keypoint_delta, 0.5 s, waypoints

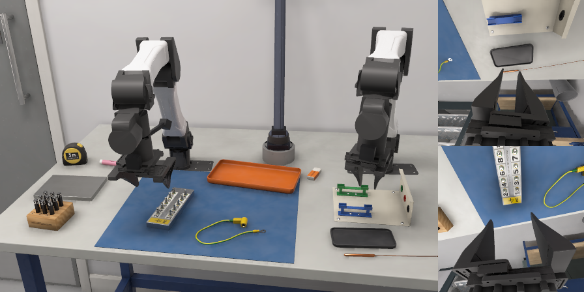R -177 538 999, 3 100 2, 98 -3 -21, 75. L 314 529 949, -7 99 -8, 89 3 -45, 29. Camera 1513, -2 41 91, 100 4 0

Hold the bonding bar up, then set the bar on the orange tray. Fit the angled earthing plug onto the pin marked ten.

R501526494506499525502500508 L386503525453496479486495517
